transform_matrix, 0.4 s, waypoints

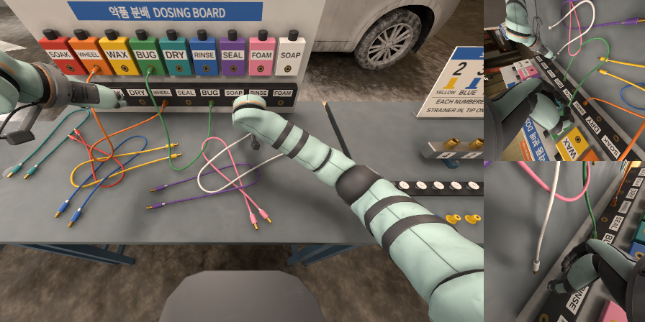R 628 -29 913, 59 -55 -59, 49 83 -28, 25, tips 13 11 105, 16 48 92, 4 49 106. L 501 304 1074, 69 41 -60, -31 91 27, 0, tips 15 -31 91, 15 -47 92, 5 -36 63. Base. Head 0 45. Camera 156 3 1328, 58 0 -81, 0 -100 0
right matrix: -0.644 0.486 0.591 0.628 0.125 0.829 -0.545 -0.029 -0.754 -0.278 -0.595 0.913; gripper: 0.025; thumb: 0.013 0.011 0.105; index: 0.016 0.048 0.092; middle: 0.004 0.049 0.106
left matrix: -0.655 -0.313 0.687 0.501 -0.003 0.911 0.412 0.304 -0.755 0.268 -0.598 1.074; gripper: 0.000; thumb: 0.015 -0.031 0.091; index: 0.015 -0.047 0.092; middle: 0.005 -0.036 0.063
base: 0.000 0.000 0.000
head: 0.000 0.785

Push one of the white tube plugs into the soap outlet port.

right matrix: -0.636 0.511 0.578 0.639 0.150 0.817 -0.557 -0.031 -0.757 -0.268 -0.596 0.884; index: 0.015 0.048 0.092; middle: 0.004 0.049 0.105
left matrix: -0.655 -0.312 0.689 0.501 -0.001 0.911 0.412 0.302 -0.756 0.269 -0.597 1.075; thumb: 0.015 -0.032 0.091
